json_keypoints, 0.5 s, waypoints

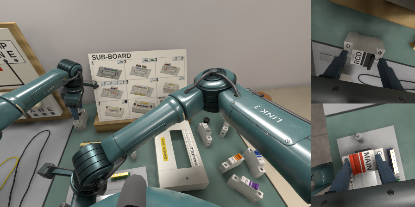R 240 178 81, -2 41 -91, 100 4 -1, 47. L 591 280 85, -2 22 -97, -100 -6 0, 61. Base. Head -7 43. Camera 112 -10 540, 73 -9 -68, -13 -99 0
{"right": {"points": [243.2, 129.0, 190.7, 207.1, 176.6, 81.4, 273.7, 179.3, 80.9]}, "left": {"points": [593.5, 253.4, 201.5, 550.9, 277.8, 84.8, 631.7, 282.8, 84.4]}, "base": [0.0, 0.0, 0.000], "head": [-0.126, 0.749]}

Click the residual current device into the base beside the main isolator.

{"right": {"points": [241.7, 126.8, 170.2, 210.3, 174.7, 61.0, 267.3, 177.1, 60.5]}, "left": {"points": [592.7, 253.1, 184.8, 563.0, 278.3, 67.8, 619.9, 281.8, 68.0]}, "base": [-0.1, 0.1, 0.000], "head": [-0.128, 0.749]}
